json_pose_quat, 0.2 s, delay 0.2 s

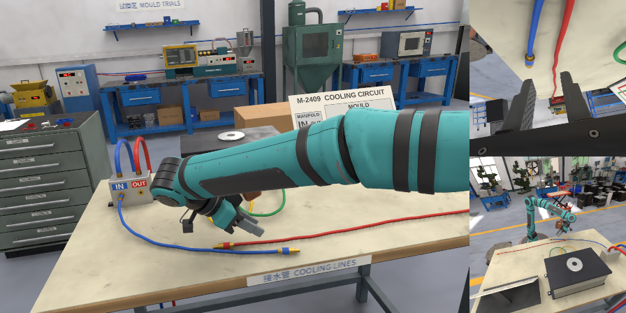R 589 262 925, 2 -74 -67, 100 2 1, 30. Camera -12 447 1344, 91 -22 -36, -27 -96 -7
{"arm": {"position": [0.589, 0.262, 0.925], "rotation": [0.293, 0.641, 0.651, -0.283], "gripper": 0.030}}

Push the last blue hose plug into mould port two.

{"arm": {"position": [0.569, 0.242, 0.924], "rotation": [0.276, 0.669, 0.622, -0.300]}}
